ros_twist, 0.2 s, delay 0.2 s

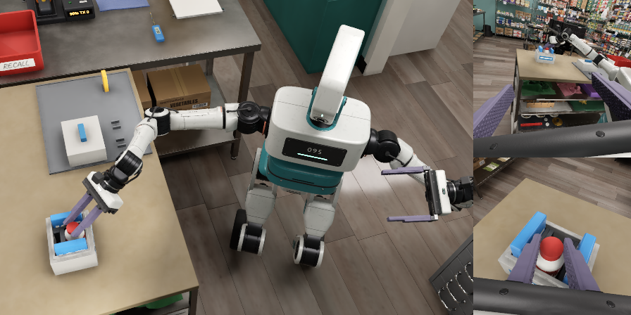R 575 -670 128, 60 -51 -62, -65 -76 0, 37. L 332 219 277, 22 -97 -13, -90 -25 35, 128. Base. Camera 1237 -182 1471, -61 -4 -79, -19 98 10

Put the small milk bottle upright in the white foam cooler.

right_twist: {linear: {x: 0.000, y: 0.000, z: -0.002}, angular: {x: 0.00, y: 0.00, z: 0.00}}
right_gripper: {position: 0.049}
left_twist: {linear: {x: 0.000, y: 0.000, z: 0.000}, angular: {x: 0.00, y: 0.00, z: 0.00}}
left_gripper: {position: 0.128}
cmd_vel: {linear: {x: 0.000, y: 0.000}, angular: {z: 0.00}}
